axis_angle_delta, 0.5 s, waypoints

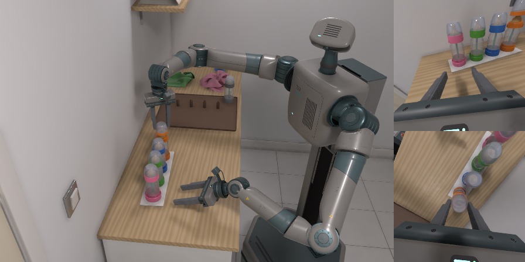R 673 -292 198, 0 0 -100, 100 -1 0, 52. L 689 29 58, 71 -56 -42, -61 -79 0, 76. Base. Camera 1009 1047 1111, -29 -77 -57, -94 35 1

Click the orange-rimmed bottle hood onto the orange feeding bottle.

right position: 0.0 0.0 -4.4; rotation: -0.09 0.75 0.66 0.4; gripper: 5.0
left position: 0.0 0.0 0.0; rotation: 0.15 0.19 0.97 0.3
base: 0.0 0.0 0.0
